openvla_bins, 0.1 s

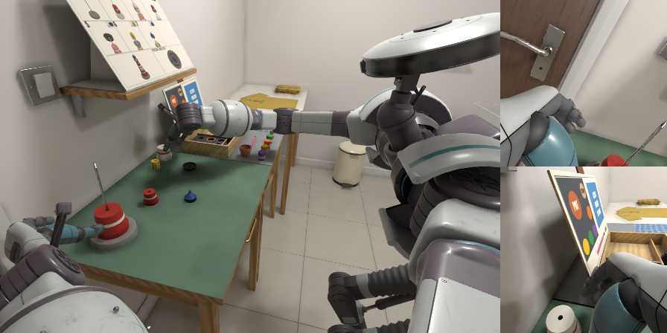R -334 -101 1137, -58 63 51, 23 -47 85, 74, tips 21 11 153, 30 105 155, 6 105 154. L -392 133 579, 2 1 100, 100 7 -2, 92, tips 21 -2 153, 30 -114 155, 6 -114 154. Base. Camera 1359, 3 -87 -49

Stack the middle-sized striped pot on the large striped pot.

120 131 132 128 128 128 150 128 125 128 128 129 128 128 128 128 128 128 128 128 128 128 195 128 128 128 128 128 128 128 128 128 128 128 128
